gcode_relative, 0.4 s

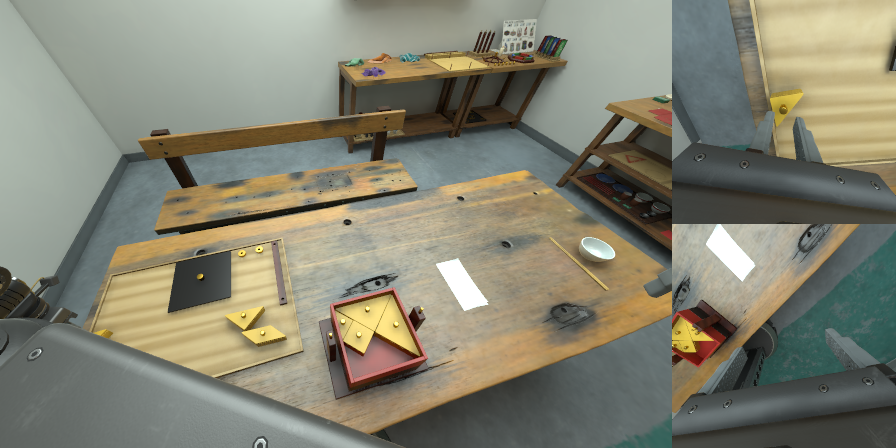R 433 -461 1209, 0 0 -100, 0 -100 0, 110. L 150 769 861, 0 0 -100, 22 -97 0, 28. Base. Head 16 48. Camera 126 22 1554, 64 18 -74, 27 -96 0

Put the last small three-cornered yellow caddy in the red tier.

T2 G91 G1 X-0.2 Y1.2 Z-20.8
